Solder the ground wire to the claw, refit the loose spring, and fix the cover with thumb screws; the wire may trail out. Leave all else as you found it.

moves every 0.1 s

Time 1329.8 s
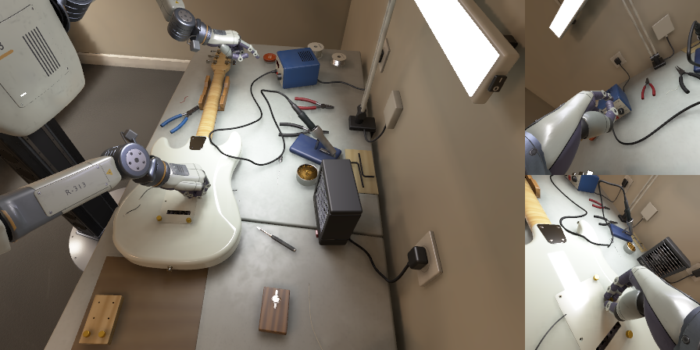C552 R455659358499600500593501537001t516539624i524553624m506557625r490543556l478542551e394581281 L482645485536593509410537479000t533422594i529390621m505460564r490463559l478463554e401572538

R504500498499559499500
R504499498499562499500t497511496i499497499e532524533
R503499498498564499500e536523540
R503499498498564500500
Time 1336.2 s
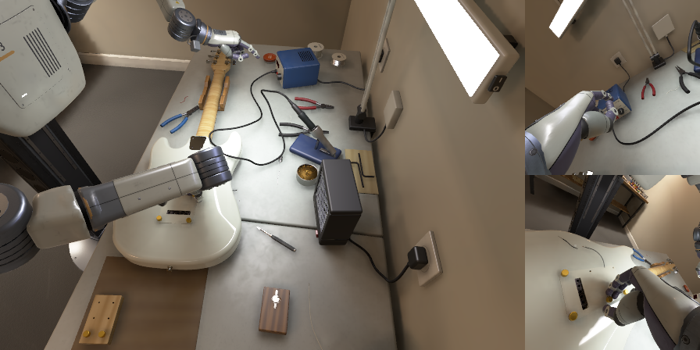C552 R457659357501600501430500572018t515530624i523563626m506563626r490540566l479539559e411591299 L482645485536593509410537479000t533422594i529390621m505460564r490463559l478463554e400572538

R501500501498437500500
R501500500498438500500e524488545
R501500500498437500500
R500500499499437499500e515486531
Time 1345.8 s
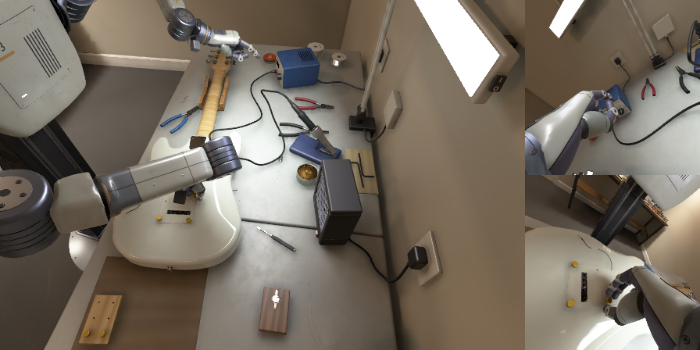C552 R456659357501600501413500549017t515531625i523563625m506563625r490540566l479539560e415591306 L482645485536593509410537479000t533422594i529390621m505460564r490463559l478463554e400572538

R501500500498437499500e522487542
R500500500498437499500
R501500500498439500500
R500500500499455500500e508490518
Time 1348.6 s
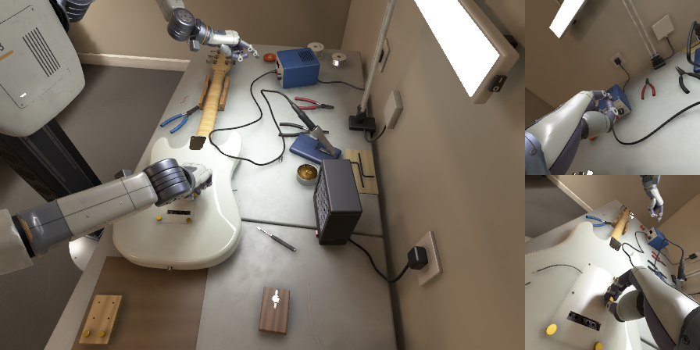C552 R455660357499600499522501598001t516539623i524552624m506559625r490541558l479540552e396584283 L482645485536593509410537479000t533422594i529390621m505460564r490463559l478463554e400572538

R503499499500535499500t499509497i499496499r499501499l500501499
R504499499500528499500e502464504
R504499499500526499500e505469507
R503499499499525499500r500502499e501484502
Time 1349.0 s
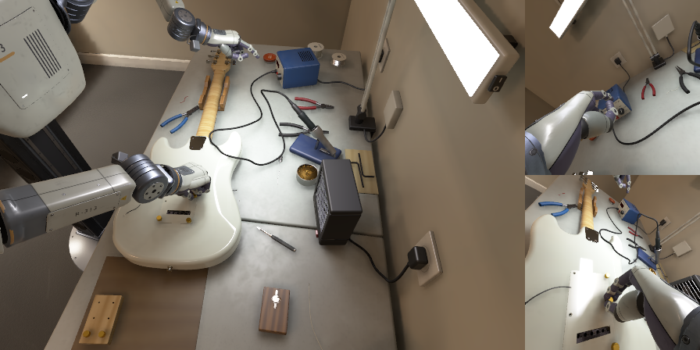C552 R455659357499600500559500581001t516539624i524552625m506558625r490542557l478541551e396571283 L482645485536593509410537479000t533422594i529390621m505460564r490463559l478463554e400573538

R502499499499527499500
R503500498499529499500
R503500498499532499500t498511496
R503499498499534499500
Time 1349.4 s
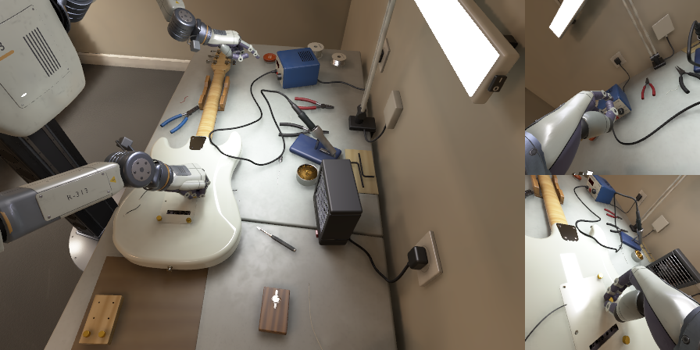C552 R455659358499600501584500554001t516539624i524551625m506558625r490543556l478541551e394576281 L482645485536593509410537479000t533422594i529390621m505460564r490463559l478463554e400572538

R503499498499543499500e506529506
R504500498499553500500
R504500498498561500500e528525526
R504499497498563499500e534523535
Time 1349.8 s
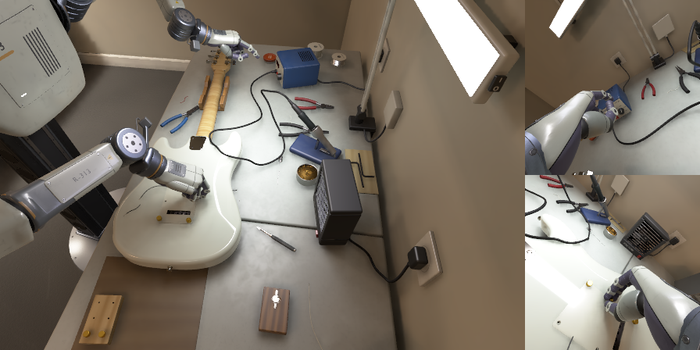C552 R456659358499600502600501495001t515539624i524551624m506558625r490543556l478541551e398587285 L482645485536593509410537479000t533422594i529390621m505460564r490463559l478463554e400572538

R503499497498563499500e535523541
R503499496498562500500
R502500496498563501500i499499499e531515545
R501500496498564501500e532497547
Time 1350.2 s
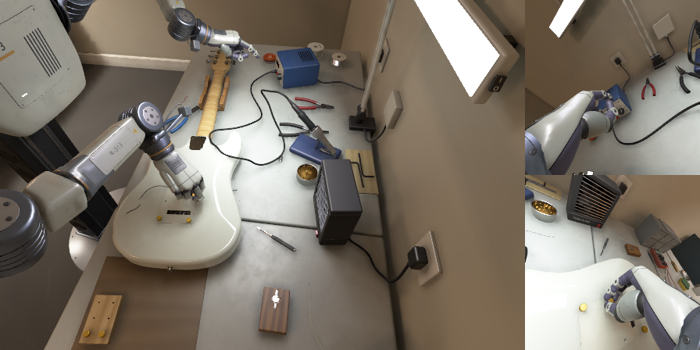C552 R456659358500600502567502425001t515538624i523551624m506557625r490543556l478541551e410596300 L482645485536593509410537479000t533422594i529390621m505460564r490463559l478463554e400572538

R501499497498564501500e531480546
R501499497498559501500e525477540
R500499497498540501500
R499499497498519501500e506492511
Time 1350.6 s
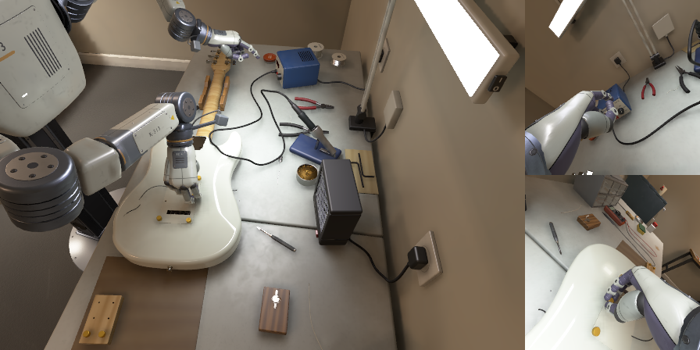C552 R457659358501600501500501400002t514538624i523550624m506558625r490543556l478541551e419589313 L482645485536593509410537479000t533422594i529390621m505460564r490463559l478463554e400573538

R499499497
hold
Rt501513496i500500501
R500500500500500500500
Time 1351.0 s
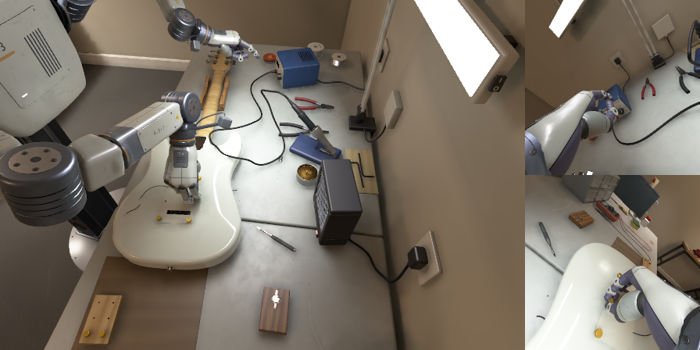C552 R457659358500600501496501400002t514538624i523551624m506558625r490543556l478541551e420589314 L482645485536593509410537479000t533422594i529390621m505460564r490463559l478463554e400573538

hold
hold
hold
R500500500500500500500
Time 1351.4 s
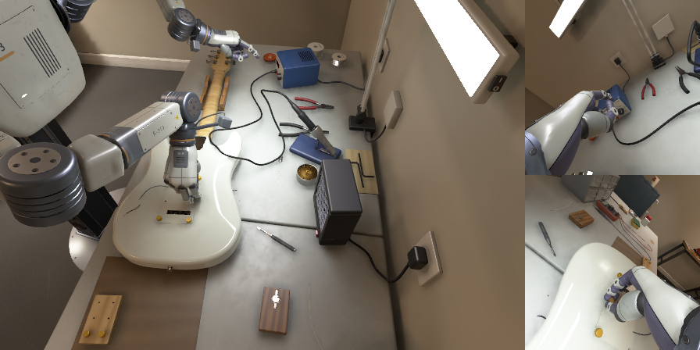C552 R457659358501600502495502400001t514538624i523551625m506559625r490543556l478541551e420589314 L482645485536593509410537479000t533422594i529390621m505460564r490463559l478463554e400573538

hold
Ri500500499m499491496
hold
hold
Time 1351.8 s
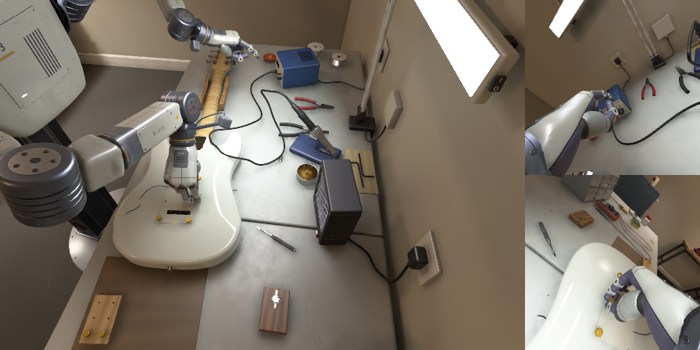C552 R457659358501600502495502400001t514539624i523551624m506559625r490543556l478541551e420589314 L482645485536593509410537479000t533422594i529390621m505460564r490463559l478463554e400573538

R499499498499499500500t501506498m500496498
R499499496498497500500t500499500i500500501m501500500
R499499496498496500500t500498500i500502501m500502500
R499499497499493500500t500497500i500504500m500505500
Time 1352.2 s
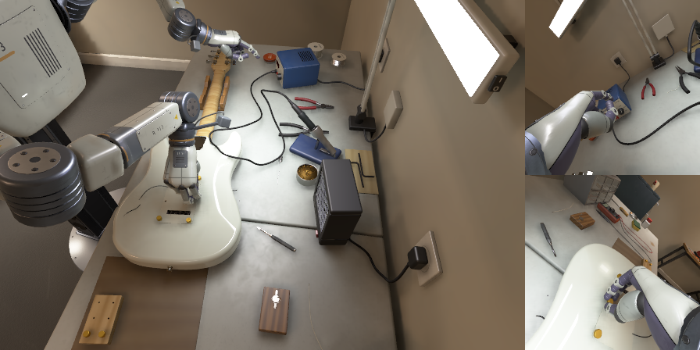C552 R457659358501600500498500400006t514535625i523552625m506559625r490543556l478541551e420588314 L482645485536593509410537479000t533422594i529390621m505460564r490463559l478463554e400573538

R499499499500476500500t500496499i501510500m500505500r500499502l500499501
R500500499500456500500t501497499i500510500m500502500r500497503l500499504e492481480
R499500499500442500500t501497500i500506501r500499505l500499503
R499500500499438500500t501499500r500499503l501499505e483472467
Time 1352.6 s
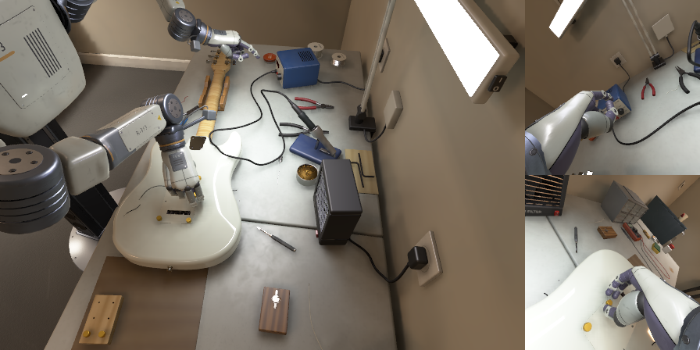C552 R457659357501600500543500410017t515531624i523562625m506563625r490541559l478540554e417583308 L482645485536593509410537479000t533422594i529390621m505460564r490463559l478463554e400572538

R499499500500438500500r500500502l501499504
R499499500500437500500r500498504l501499504e473475462
R499500500500437500500i500501500l500500502
R499500499500437500500r500499503l500500502e467479463
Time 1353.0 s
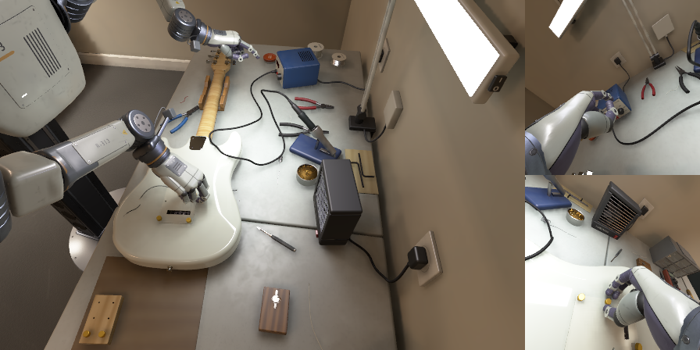C552 R456659357500600499595500468017t515531624i523562626m506563625r490539564l479539559e408574295 L482645485536593509410537479000t533422594i529390621m505460564r490463559l478463554e400573538

R500499499500438500500
R500499499501441500500r500501501e478471483
R501499500501454499500r500501501
R502499500501470499500
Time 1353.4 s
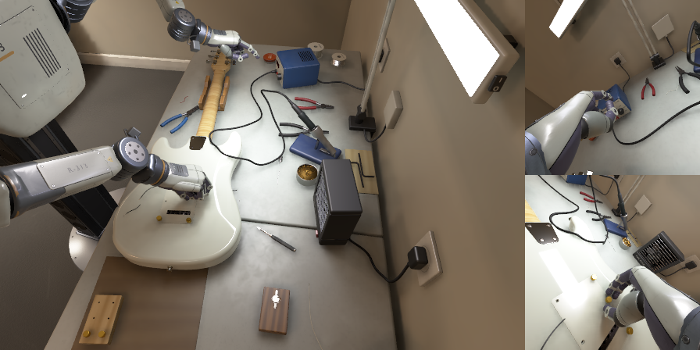C552 R456659357500600499591500541017t515531624i523563626m506563625r490540565l478539560e399565287 L482645485536593509410537479000t533422594i529390621m505460564r490463559l478463554e400573538

R502499500501482500500
R501500499501485501500
R501500499500485500500
R500500500500485500500e508478517
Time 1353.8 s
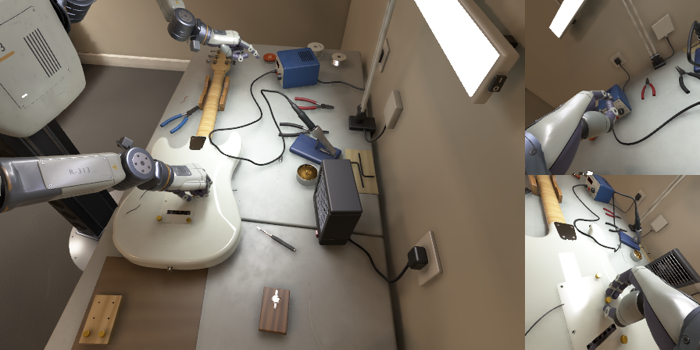C552 R456659357500600500580500560017t515531624i523563626m506563625r490540566l478539560e401558291 L482645485536593509410537479000t533422594i529390621m505460564r490463559l478463554e400573538

R499500500500484501500e509478520
R500500500500486501500e509479520
R502499500500491499500
R501499500500496499500
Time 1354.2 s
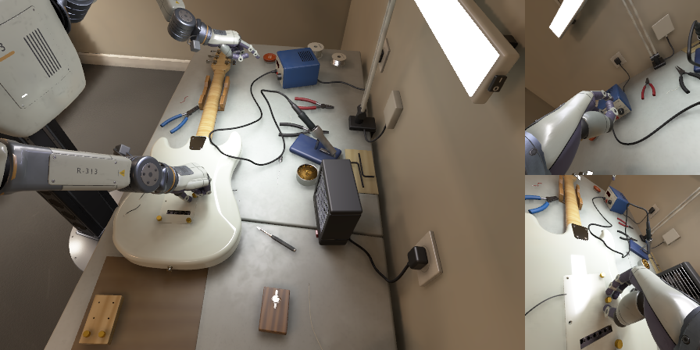C552 R456659357500600500568500573017t515531624i523563626m506563625r490540566l478539560e404551297 L482645485536593509410537479000t533422594i529390621m505460564r490463559l478463554e400572538

hold
hold
hold
R499501501500501500500t500503501i500495500m500495500
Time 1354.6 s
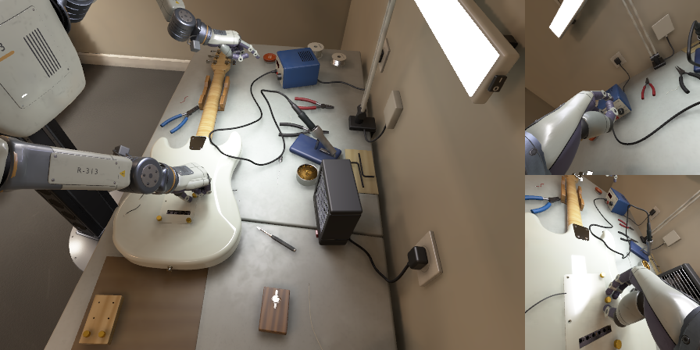C552 R456659357500600500567500574017t515531624i523563626m506563625r490540566l478539560e404550298 L482645485536593509410537479000t533422594i529390621m505460564r490463559l478463554e400573538

R499501502500502500500
R498502501t500504500i500494500m500495500
R499501500500503500500t500506500i500494500m500495500e493517485
R500500500500503500500i500494500m501495500e492518484
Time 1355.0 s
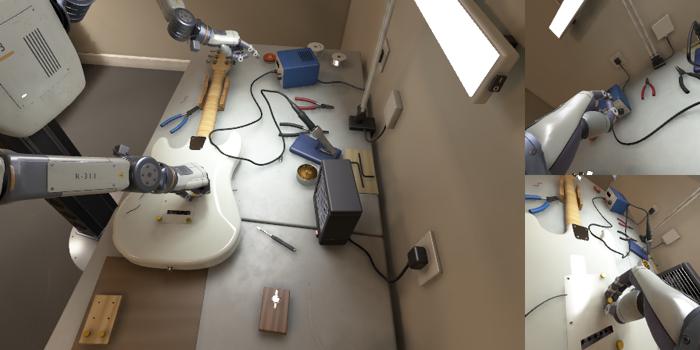C552 R456659357500600500569500572007t515535624i524557626m506557625r490540566l478539560e402555293 L482645485536593509410537479000t533422594i529390621m505460564r490463559l478463554e400573538

R500500500500505500500t500505500i500499499m501500500e490523481
R499501500500514501500t500504499i499497499m500498499e487535477
R499501500500526500500t501509497i499495498m499496498r500500498l501500498
R500501500500536500500t502513495i498492497m499492496r500500497l501500497
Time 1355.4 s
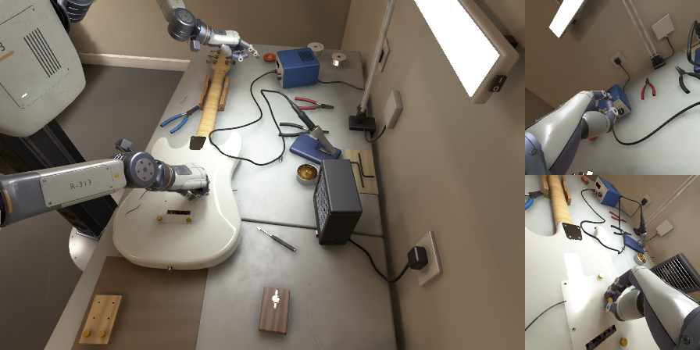C552 R456659358499600500580501560004t514537625i524555626m506557626r490540565l479539559e397567285 L482645485536593509410537479000t533422594i529390621m505460564r490463559l478463554e400572538

R500500500500545499500r500500497e499541495
R501500500500553500500t503512495i498492497m500491496r500500497l501500497
R501500500500559499500t503509497i499494498m500493497r500500497
R501500499500562500500t504508498i499495499r500500497l500500498e531525532
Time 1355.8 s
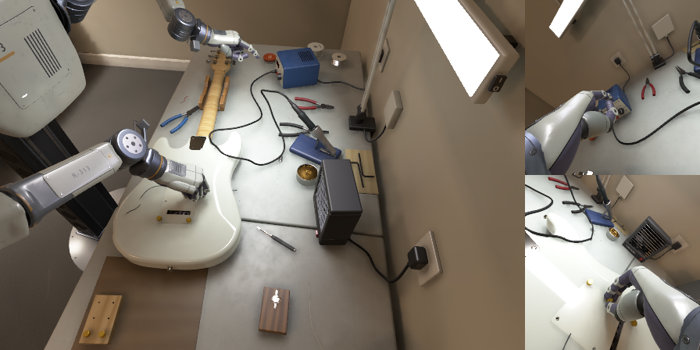C552 R456659358500600500600500501002t513538624i524553625m506556625r490540561l479539556e399582285 L482645485536593509410537479000t533422594i529390621m505460564r490463559l478463554e400573538

R501500499500563500500t505510497i499496499r500500497l500500498
R501500499499563500500t506510497l500500498e535515543
R501500499499562500500t506510497i499498499r500501498l500501498e531515544
R500500498499562501500t507512496m499492496l500501498e528508544
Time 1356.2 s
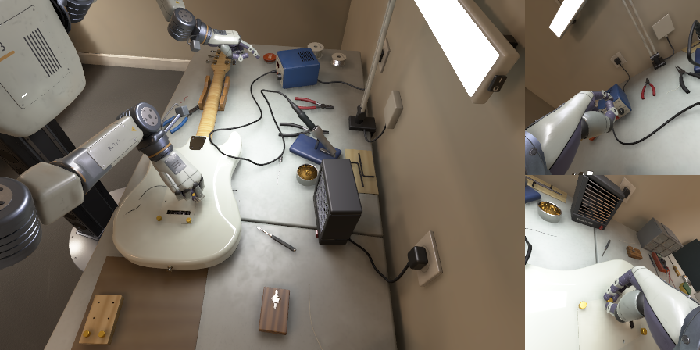C552 R456659358501600501570500429002t513537624i524551625m506557626r490540558l479540553e412589300 L482645485536593509410537479000t533422594i529390621m505460564r490463559l478463554e400572538

R500500498500563501500t506511497i499499500r500501498e524504542
R500500498499562501500r499501499l500501499e520497537
R499500498499546501500t505511496i500501500m500491496r499501499l500501499e513496526
R498500498499525501500t504513496m500489496r500501499
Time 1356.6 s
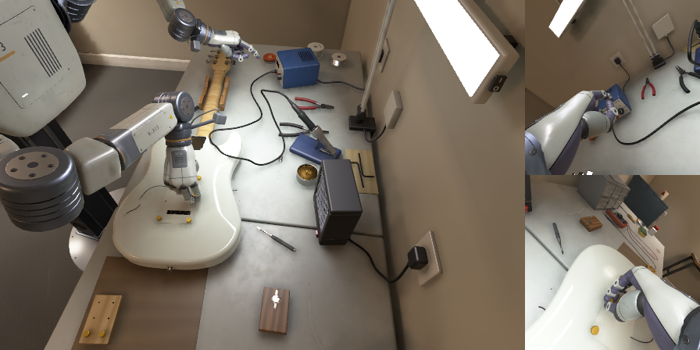C552 R457659358501600500503500400000t516538624i523549624m506558626r490541557l478541552e420589314 L482645485536593509410537479000t533422594i529390621m505460564r490463559l478463554e400573538

Rt503513496m500488495r500502499l500501499
R498500498500501500500t501512496m499488495
Rm499489495
R499500500
